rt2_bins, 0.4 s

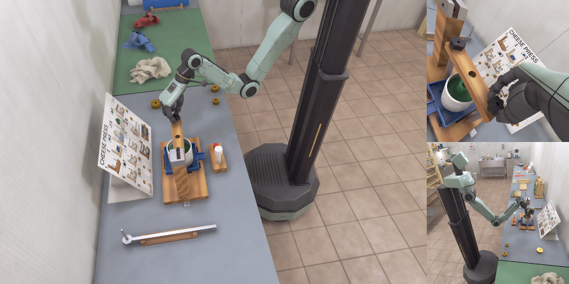R 608 270 1061, 1 0 -100, 80 60 1, 4, tips 1 40 148, 39 72 150, 8 54 84, -13 50 74. Base. Camera 436 1217 1969, 1 -66 -75, -100 2 -3

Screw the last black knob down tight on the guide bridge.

0 128 128 128 128 128 128 255 133 125 127 124 131 128 128 128 128 128 128 128 128 128 128
